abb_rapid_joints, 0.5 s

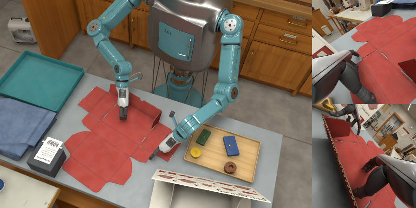R joints 60 29 -74 100 32 -62 44, 521 -54 18, 2 1 -100, 88 47 2, 68, tips 15 5 124, 21 89 125, 4 89 125. L joints 46 23 -24 74 47 -75 15, 585 201 11, -26 -32 -91, -96 15 22, 96, tips 15 36 106, 21 -131 106, 5 -40 64. Torso joints 282. Base. Camera 1208 498 1337, -50 -28 -82, -52 85 3
T_ROB_R: MoveAbsJ [60.5,29.0,-73.6,100.0,31.7,-62.4,43.9], vmax, fine, tool0;
T_ROB_R: g_MoveTo 68.2;
T_ROB_R: Set_thumb [15.3,5.4,124.4];
T_ROB_R: Set_index [20.9,88.6,125.5];
T_ROB_R: Set_middle [4.1,88.5,125.1];
T_ROB_L: MoveAbsJ [45.7,22.9,-23.6,73.7,46.9,-75.1,14.6], vmax, fine, tool0;
T_ROB_L: g_MoveTo 96.0;
T_ROB_L: Set_thumb [14.7,36.5,105.8];
T_ROB_L: Set_index [21.3,-131.3,105.8];
T_ROB_L: Set_middle [5.5,-39.7,64.1];
Set_torso [282.0];
Set_base [0.0,0.0,0.0];

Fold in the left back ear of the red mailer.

T_ROB_R: MoveAbsJ [59.1,29.1,-74.1,99.7,29.5,-60.9,44.7], vmax, fine, tool0;
T_ROB_R: g_MoveTo 66.5;
T_ROB_R: Set_thumb [19.4,7.0,125.2];
T_ROB_R: Set_index [20.9,88.9,125.5];
T_ROB_R: Set_middle [4.1,88.1,125.2];
T_ROB_L: MoveAbsJ [50.3,17.6,-44.9,80.8,11.7,-86.7,29.4], vmax, fine, tool0;
T_ROB_L: Set_thumb [14.1,36.3,106.3];
T_ROB_L: Set_index [21.1,-129.6,106.5];
T_ROB_L: Set_middle [5.5,-38.8,64.9];
Set_base [-0.1,0.1,0.0];
